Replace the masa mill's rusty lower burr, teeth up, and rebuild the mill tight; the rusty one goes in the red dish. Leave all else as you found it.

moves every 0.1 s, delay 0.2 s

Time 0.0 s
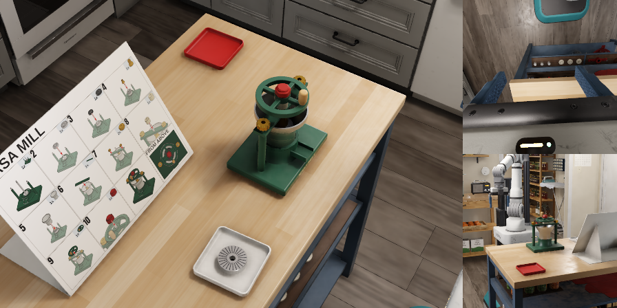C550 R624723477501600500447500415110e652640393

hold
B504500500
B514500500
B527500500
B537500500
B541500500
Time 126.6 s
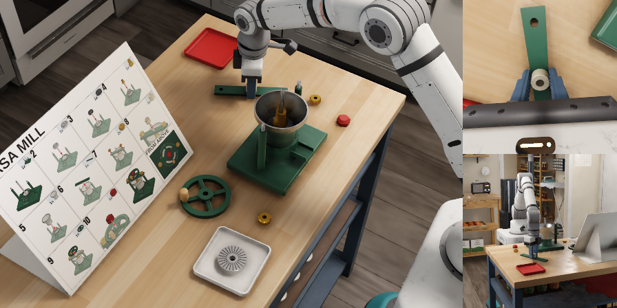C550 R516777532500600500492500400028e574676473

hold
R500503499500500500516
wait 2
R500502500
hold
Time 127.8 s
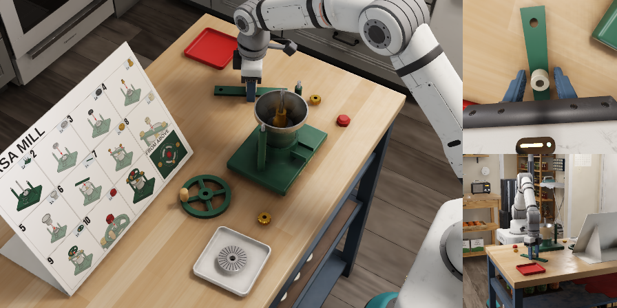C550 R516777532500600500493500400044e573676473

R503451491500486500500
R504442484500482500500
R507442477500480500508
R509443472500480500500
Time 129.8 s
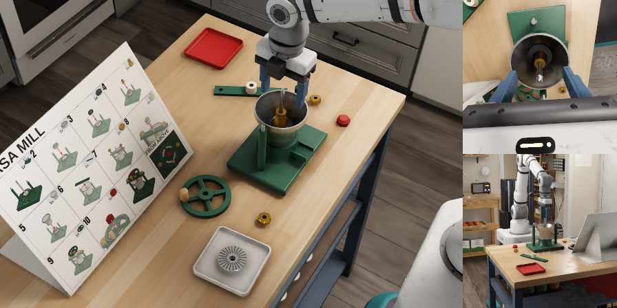C550 R530733483500600500582500443072e602644435

hold
R500510500
R500519500
R500521500
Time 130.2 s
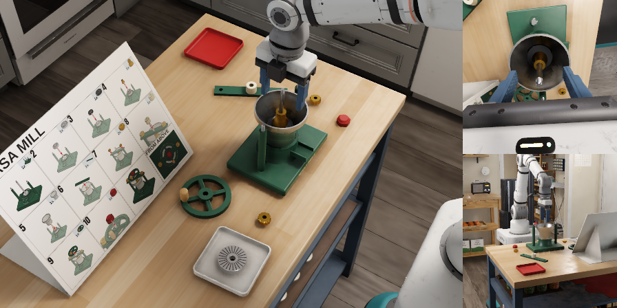C550 R530734483500600500583500444072e603644435

R500516500500500500530
R500510500
R500505501
hold
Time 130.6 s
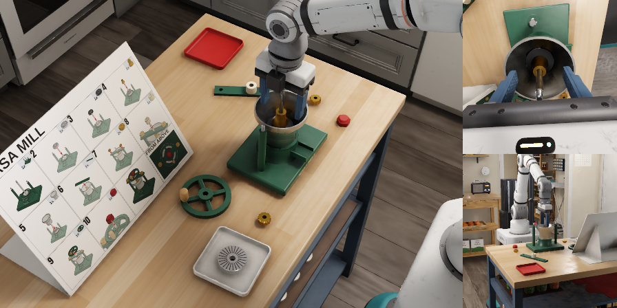C550 R530741483500600500583500444072e600645436

hold
hold
hold
hold
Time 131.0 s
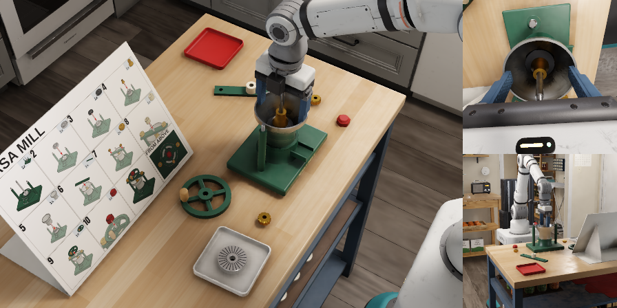C550 R530743483500600500583500444090e600645437

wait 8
R500486499
R500472499
R500458500
R500452500
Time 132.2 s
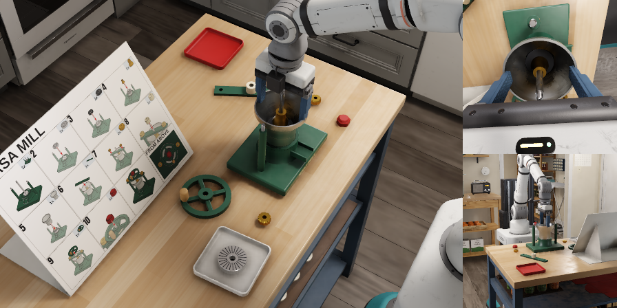C550 R530739483500600500583500444091e600645436

R500449500
R500449500
R500449500
R499451501500499500500
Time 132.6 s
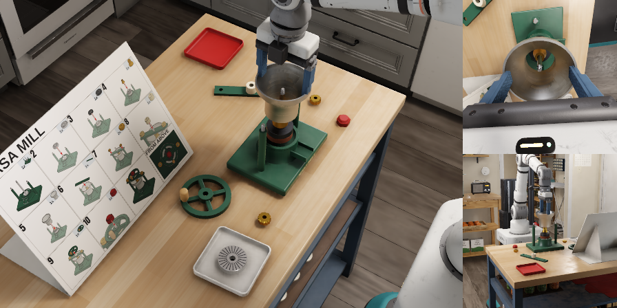C550 R530720483500600500583500444091e605643433

R492460505500496500500
R481470511500493500500
R464487521500490500500
R452502529500488500500
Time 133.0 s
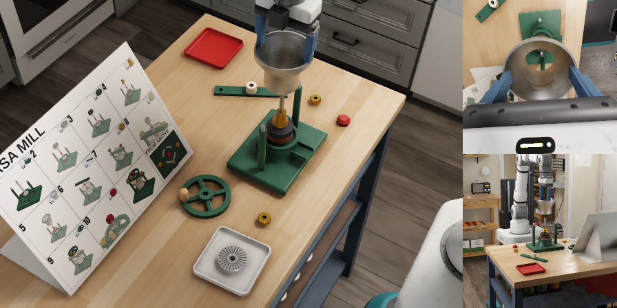C550 R528701484500600500585500447091e606643433

R447521531500486500500
R450536529500486500500
R458548525500486501500
R466556521500485501500
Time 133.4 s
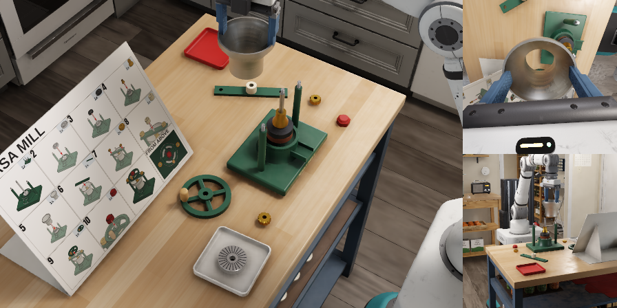C550 R509704496501600500593499463091e588651444

R475562516500485501500
R481564512501486501500
R487560508501487501500
R492555504501489500500
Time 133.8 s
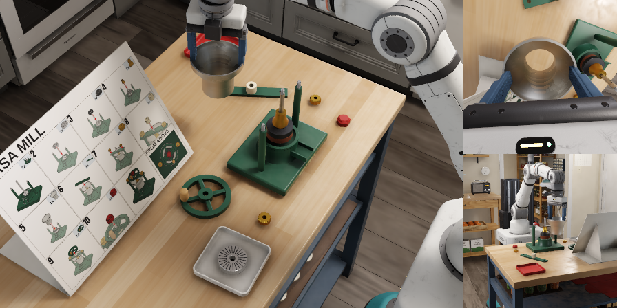C550 R495728504500600499599500483091e574663453

R497547502500490500500
R499540501500492500500
R501528501
R501520499
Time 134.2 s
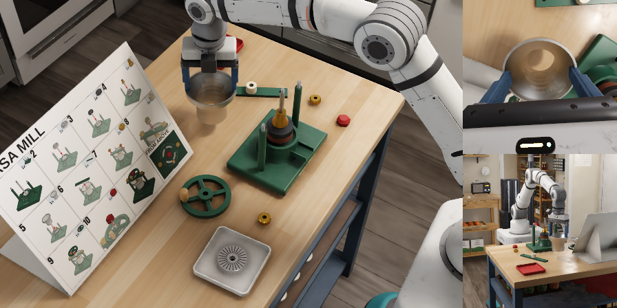C550 R492750506500600500600500499091e568669457

R500512499
R500508500
R500503500
hold
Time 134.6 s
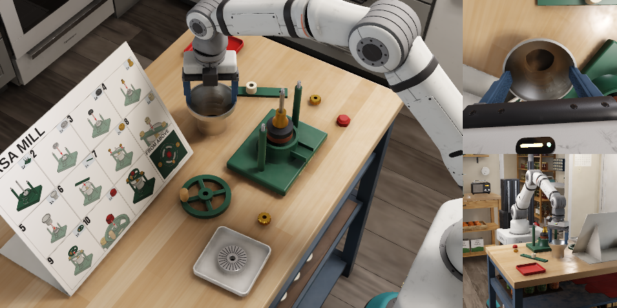C550 R492758506500600500600500501091e566672458

hold
R501502500500499500490
R501502500500499500490
R501502500500500500490
hold
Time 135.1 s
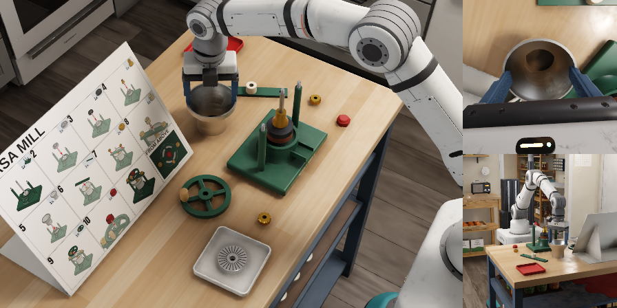C550 R492758506500600500600500502091e566672458

R500500500500500500491
hold
R500500500
hold
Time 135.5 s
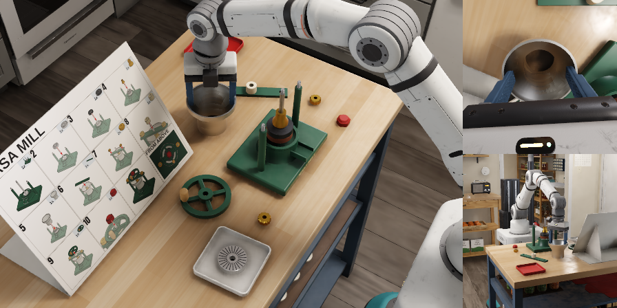C550 R492759506500600500600500502079e566672458

hold
hold
R500489500
R502478499501499500500
R511465495506493501500
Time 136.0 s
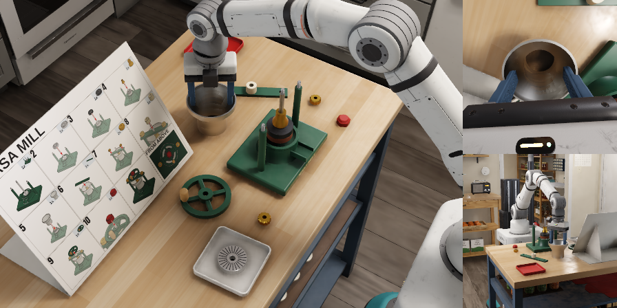C550 R492759506500600500600500502072e566672458

R522458489512486502500
R535454481516481503500
R544456474518479504500
R550462471519478505500
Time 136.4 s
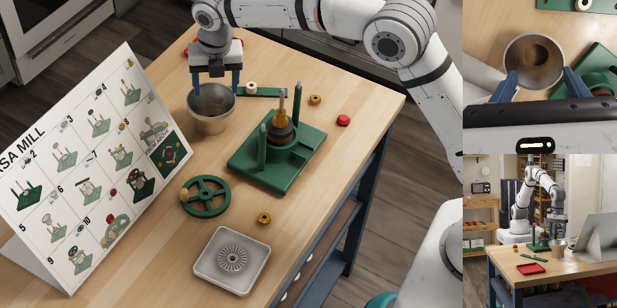C550 R496746504499600508599501511072e573663452

R552467469518479506500
R548475471515481507500
R541483475512484506500
R529494482509488505500
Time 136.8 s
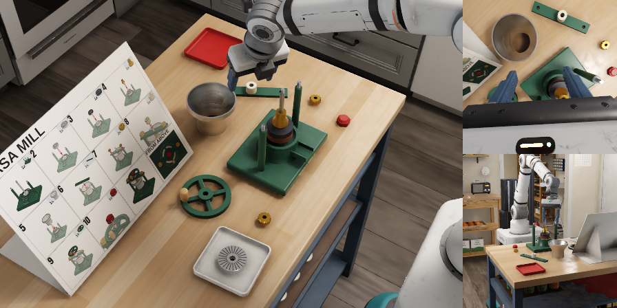C550 R516730492485594532591500541072e601644432

R517502488506492503500
R507504495502496501500
R502502499
hold
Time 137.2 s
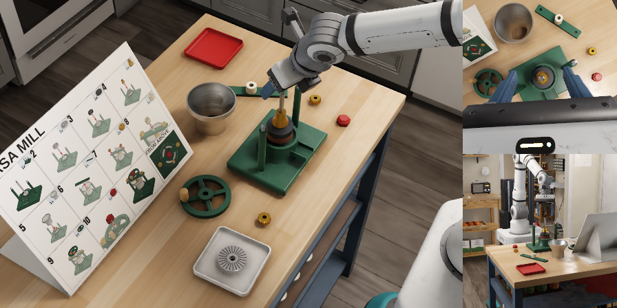C550 R529727484471587541582500557072e621640421

R500500500500500500500
R500500500
hold
R500502500
R500511500
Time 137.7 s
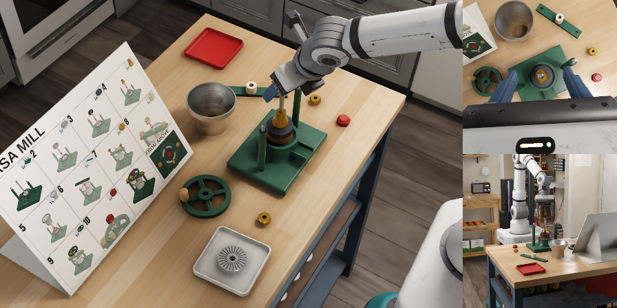C550 R529727483471587541581500559072e622640421

R500522501
R500534501
R500541500
R500543499
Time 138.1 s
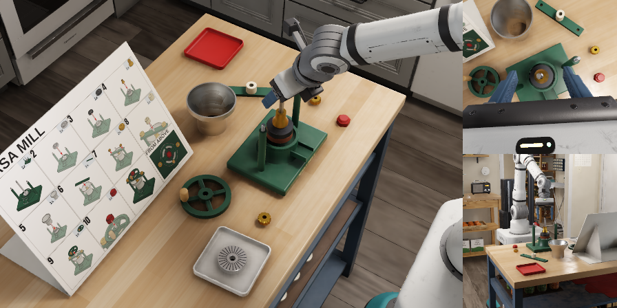C550 R529733484471587541581500559072e620640422

R500540500
R500534500
R500528500
R500521499
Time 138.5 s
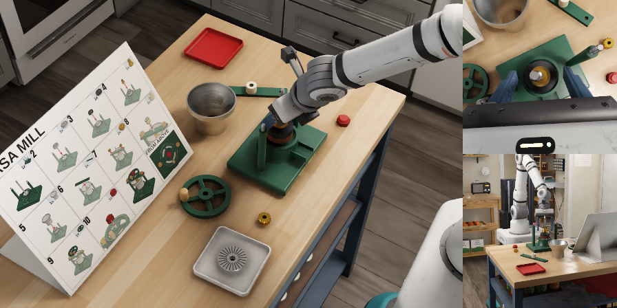C550 R529750484471587541581500559072e611641426

R500514500
R501507500
hold
hold
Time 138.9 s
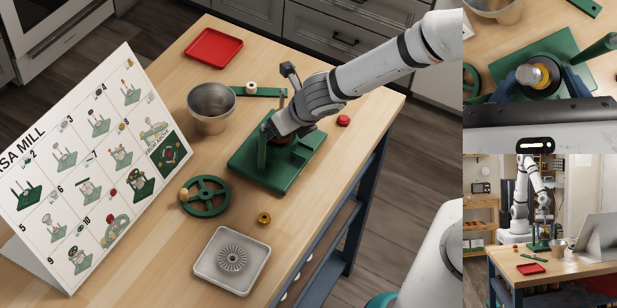C550 R529758484471587541581500559072e605643430

R500500500500500500469
hold
hold
hold
hold
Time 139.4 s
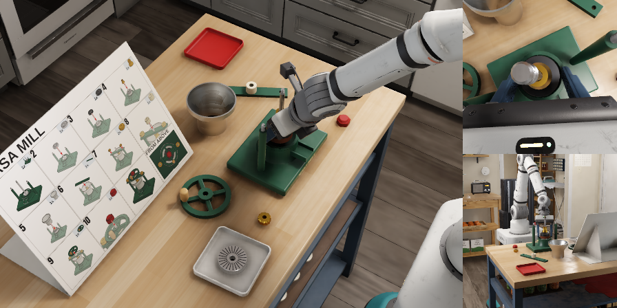C550 R529759484471587541581500559063e605643430

hold
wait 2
R500487500
R500473500
R500457500
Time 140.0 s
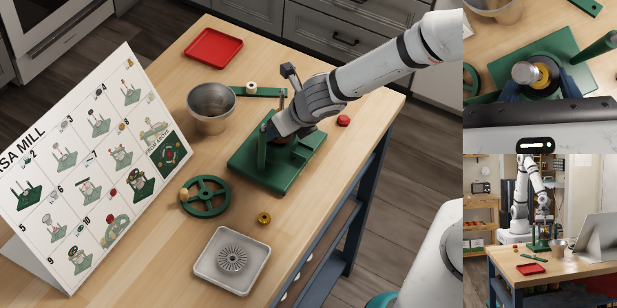C550 R529759484471587541581500559054e605643430

R501449499
R500446500
R500448500
R500450500
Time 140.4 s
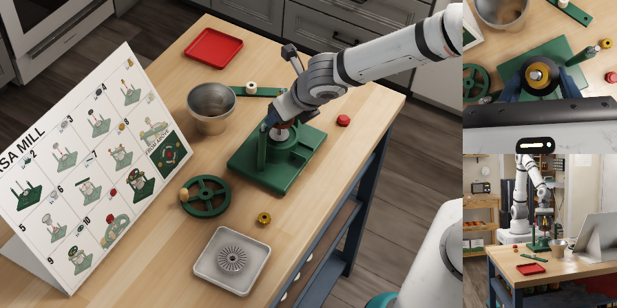C550 R529745484471587540581500559054e614641425

R499454501
R495467510
R490483522500501500500
R483500540500503500500
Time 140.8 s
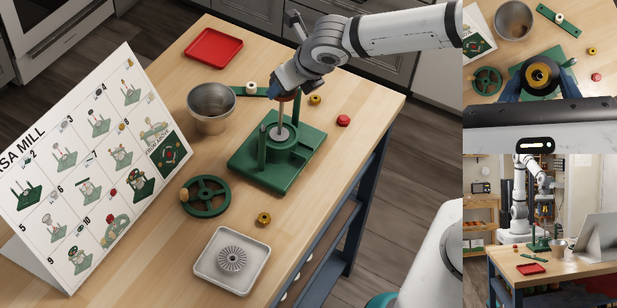C550 R529725484471587540581500559054e623640421

R478512553501503500500
R476520560501503501500
R475524561501503501500
R475525560501503501500
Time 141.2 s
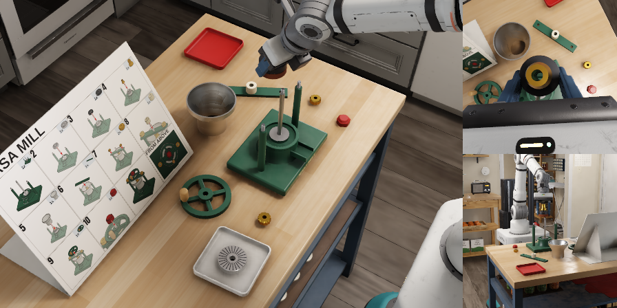C550 R523723498473587541583500556054e613641428

R475527560501503500500
R476529559501503500500
R476530559501503501500
R476530558501503501500
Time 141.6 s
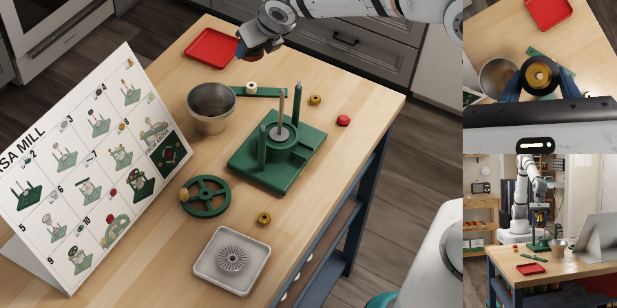C550 R513735524474587542585500553054e595649445

R476531557501503501500
R477531554501503501500
R479531551501503501500
R482527543501503501500
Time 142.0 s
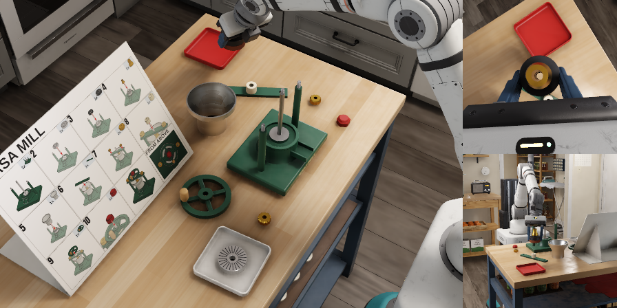C550 R503748548476587543587500549054e580664463

R486524533
R491517522501502501500
R495512513
R497505505
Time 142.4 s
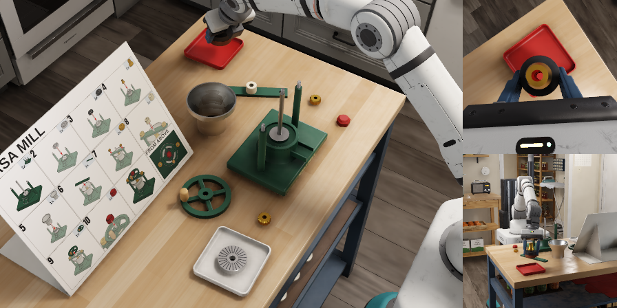C550 R496761567478587544589500546054e571683477

R499499500501500500500
hold
hold
hold
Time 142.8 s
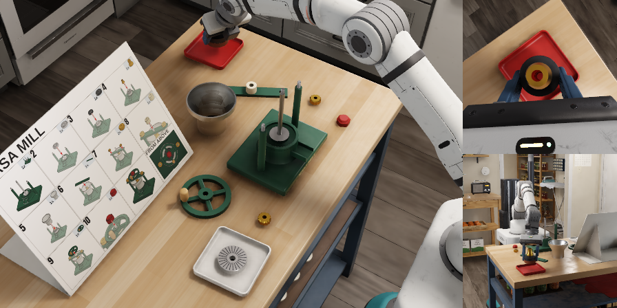C550 R494765570478587544589500545054e569688480

hold
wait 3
R497504502
R493511505
R494518505
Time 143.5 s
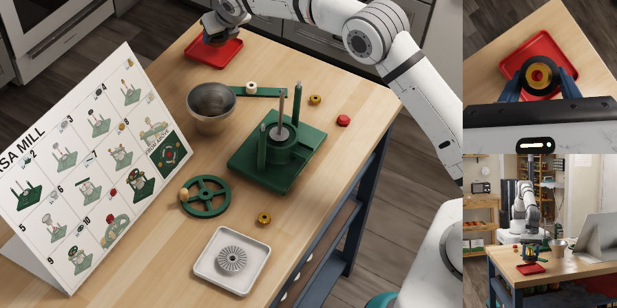C550 R494765570478587544589500545054e569688480

R497518502
R501514500
R501510499
hold
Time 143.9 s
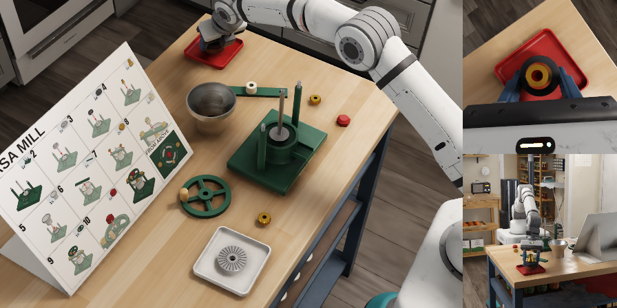C550 R492773572478587544590500545054e566693482

hold
hold
R500501500500500500519
hold
hold
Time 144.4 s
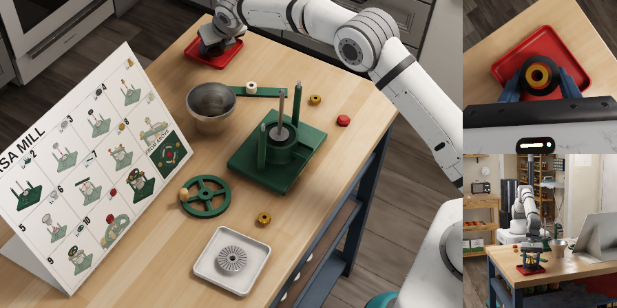C550 R492775572478587545589500545054e566694482

hold
hold
hold
hold
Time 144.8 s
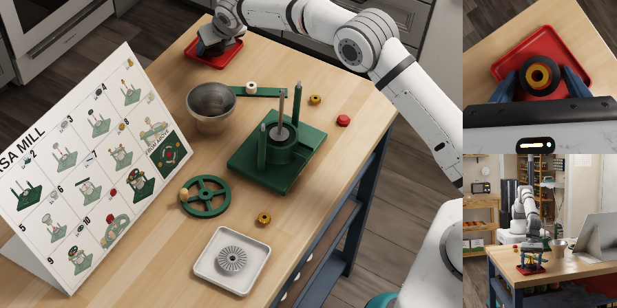C550 R492775572478587545589500545073e566695482

hold
R500494500
R500486500
R500477500
R501470498
R501460490
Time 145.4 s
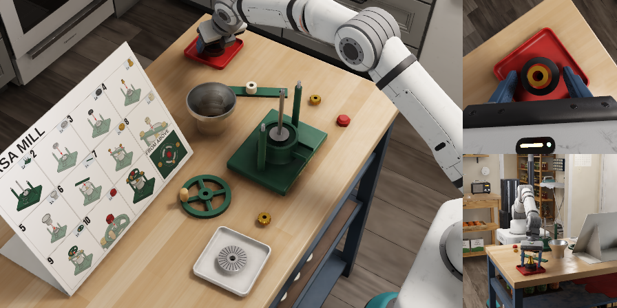C550 R492772572478587545589500545073e566694482

R502451479
R503451463
R505457450
R505465441
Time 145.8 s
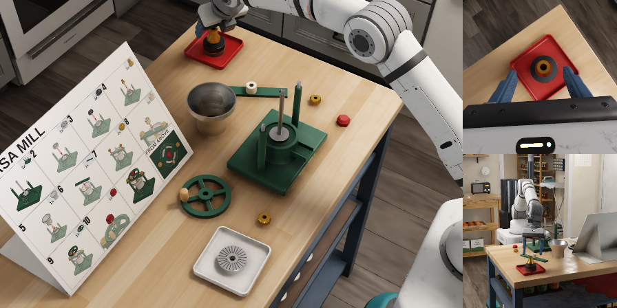C550 R493754566478587545589500545073e569685478

R505470437
R505476435
R506480434
R506484432
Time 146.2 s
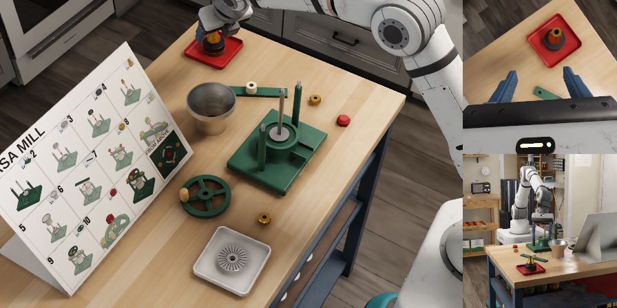C550 R494740542478586545589500545073e576666462

R506487431
R505490431
R505491431
R506494430
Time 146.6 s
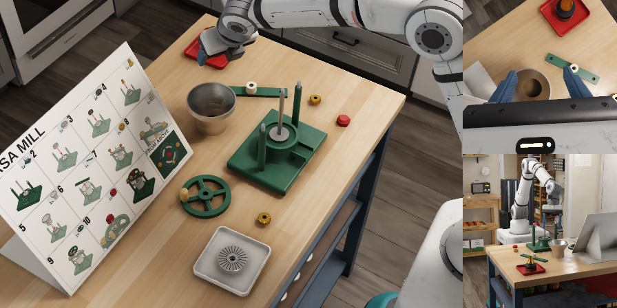C550 R496734514477586545589500545073e584654445

R506496430
R506499430
R505501430
R506504429
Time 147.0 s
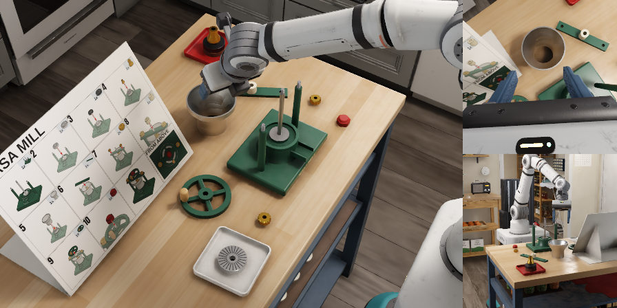C550 R498731486478586545589500545073e592647432

R506507430
R506510430
R505514431
R505518432
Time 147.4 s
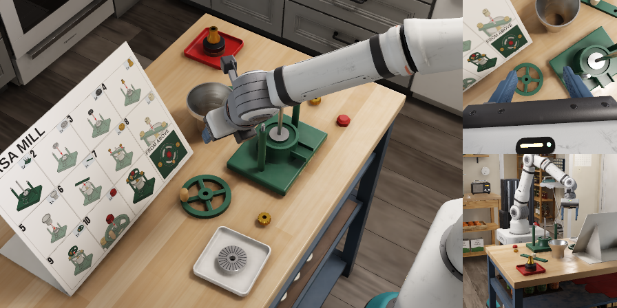C550 R500733457477586546589500545073e597645422

R505524434
R505532438
R504539444
R503542458
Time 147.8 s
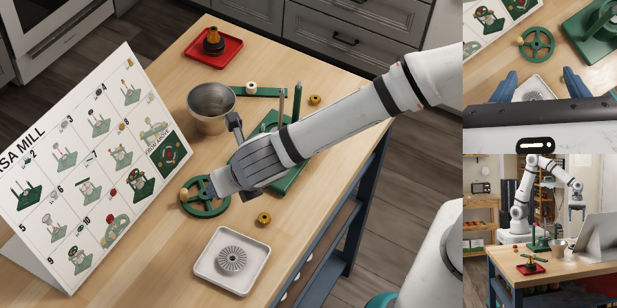C550 R502741430477586546589500545073e596645414

R502542473
R501534486
R501524494
R501512498
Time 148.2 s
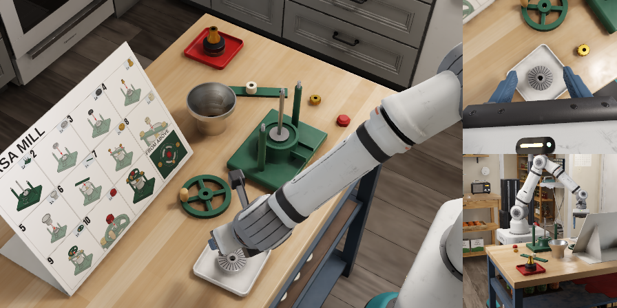C550 R503758415478586546589500545073e587649407

hold
hold
hold
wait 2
R499500500
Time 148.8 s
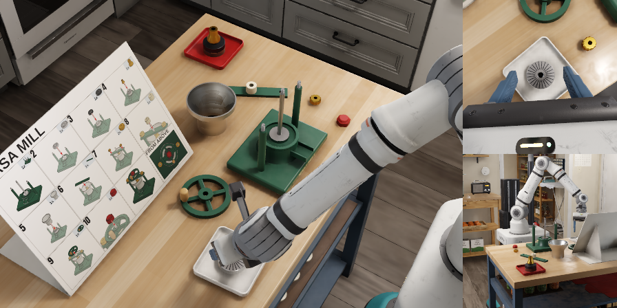C550 R503762414477586545589500545073e584651406

hold
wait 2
R500510502
R499520503
R499525502
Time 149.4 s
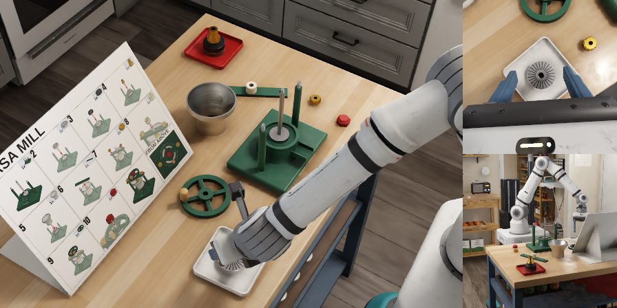C550 R503762414477586545589500545073e583651406

R499523501
R501519500
R500514500
R500507500
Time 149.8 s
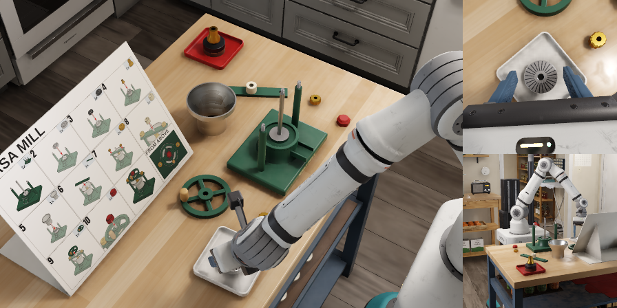C550 R502771414478586545589500545073e578654404

hold
hold
R500500500500500500469
hold
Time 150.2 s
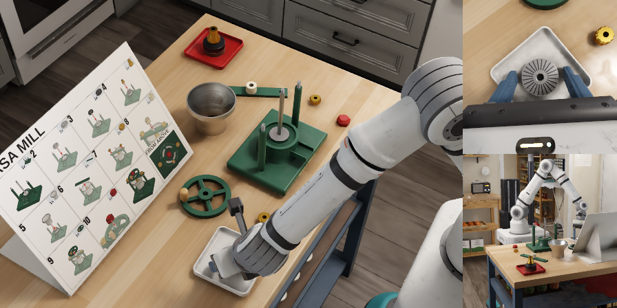C550 R502775415477586545589500545073e576655404

hold
hold
hold
hold
hold
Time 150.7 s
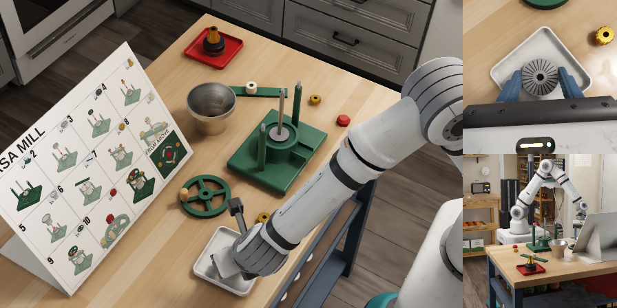C550 R502775415477586545589500545057e576656404

hold
R501489500
R501477501
R503458507500499500500
R506446517500498500500
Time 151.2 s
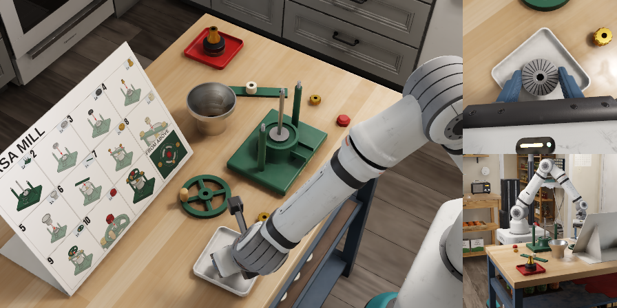C550 R502772415478586545589500545057e576655404

R511442530500497500500
R515445540500497500500
R516450547500497500500
R517454552500497500500
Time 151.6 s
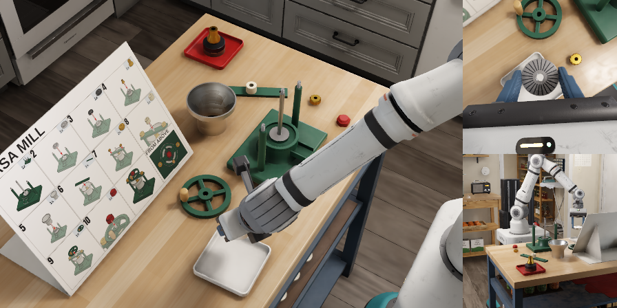C550 R506752423476587544588500548057e591647410

R519459555501496500500
R520462556501497500500
R521465558501497500500
R521468559501497500500
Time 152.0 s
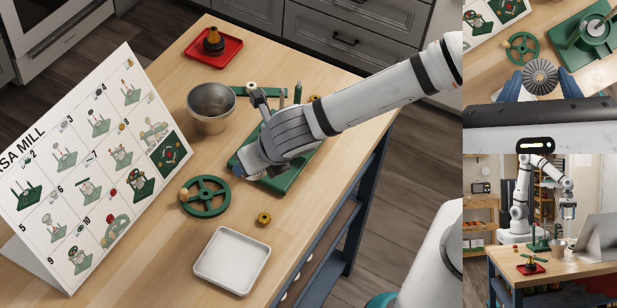C550 R514734444474587542585500552057e609641418

R521473559501497501500
R520478557501497501500
R517486551501498500500
R514493542501498500500
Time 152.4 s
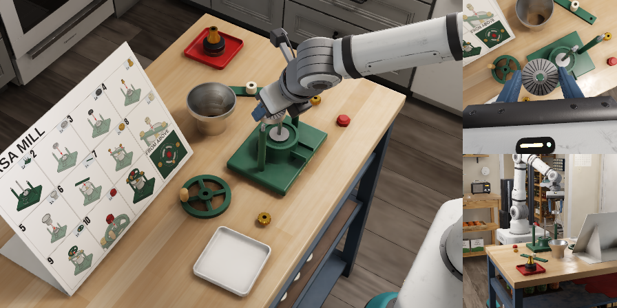C550 R523722468472587541583500556057e622640419

R509502528
R505507516
R502507507
hold
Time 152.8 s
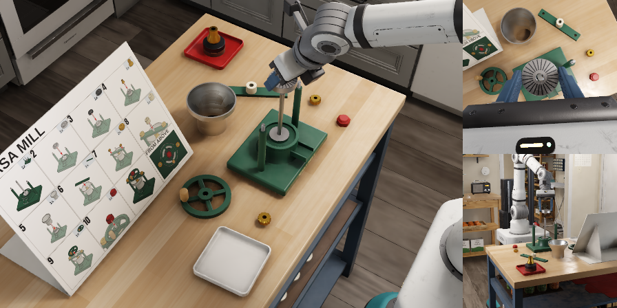C550 R529720483470586541581500558057e624640420

hold
hold
R500504499
R500510499
